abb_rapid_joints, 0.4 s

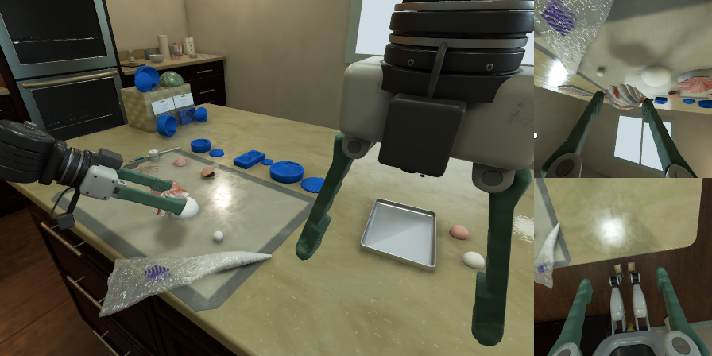R joints 151 9 -96 111 -77 31 -166, 432 -36 1155, 0 0 -100, 0 -100 0, 124. L joints 4 75 16 132 -37 -20 85, 539 399 1016, 74 -32 -59, 39 92 0, 75. Torso joints 458. Camera 238 -50 1340, 72 49 -49, 56 -83 0
T_ROB_R: MoveAbsJ [151.1,9.0,-95.8,110.8,-77.1,31.0,-166.3], vmax, fine, tool0;
T_ROB_R: g_MoveTo 124.0;
T_ROB_L: MoveAbsJ [3.8,74.7,15.8,131.5,-36.5,-20.1,84.6], vmax, fine, tool0;
T_ROB_L: g_MoveTo 75.2;
Set_torso [458.2];

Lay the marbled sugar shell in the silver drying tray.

T_ROB_R: MoveAbsJ [151.0,9.0,-95.8,110.8,-77.0,30.9,-166.3], vmax, fine, tool0;
T_ROB_L: MoveAbsJ [24.4,77.0,-6.8,131.4,-34.3,-24.1,87.4], vmax, fine, tool0;
T_ROB_L: g_MoveTo 73.0;
